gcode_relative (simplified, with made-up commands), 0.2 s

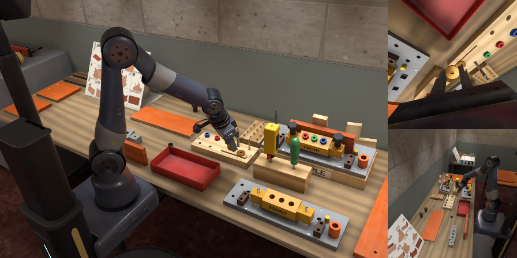R 407 -256 129, 32 -11 -94, 50 86 7, 32. Base. Camera -489 -814 899, 65 53 -55, 58 -81 -9

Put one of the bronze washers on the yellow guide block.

G91 G1 X-28.0 Y-41.0 Z5.2 A2.0 B4.8 C-12.0 S22.2
